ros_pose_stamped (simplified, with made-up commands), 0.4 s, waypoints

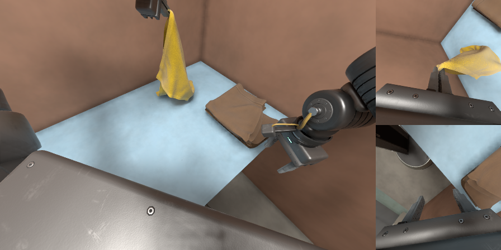R 350 -182 1013, 0 0 -100, 90 44 0, 71. L 619 250 1259, 78 -1 -63, -63 1 -78, 4. Base. Head 17 54. Camera 120 21 1397, 56 17 -81, 30 -96 0
right_pose: {position: {x: 0.3500, y: -0.1819, z: 1.0126}, orientation: {x: 0.529, y: 0.848, z: -0.001, w: 0.000}}
right_gripper: {position: 0.0706}
left_pose: {position: {x: 0.6195, y: 0.2500, z: 1.2591}, orientation: {x: -0.635, y: 0.643, z: -0.306, w: 0.302}}
left_gripper: {position: 0.0035}
base: {forward: 0.0000, left: 0.0000, turn_left: 0.000}
head: {pan: 0.300, tilt: 0.949}

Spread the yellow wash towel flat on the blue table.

right_pose: {position: {x: 0.3496, y: -0.1819, z: 1.0127}, orientation: {x: 0.529, y: 0.848, z: -0.001, w: 0.000}}
left_pose: {position: {x: 0.5862, y: 0.2459, z: 1.3062}, orientation: {x: -0.643, y: 0.637, z: -0.300, w: 0.302}}
left_gripper: {position: 0.0058}
base: {forward: -0.0001, left: 0.0000, turn_left: 0.000}
head: {pan: 0.301, tilt: 0.949}
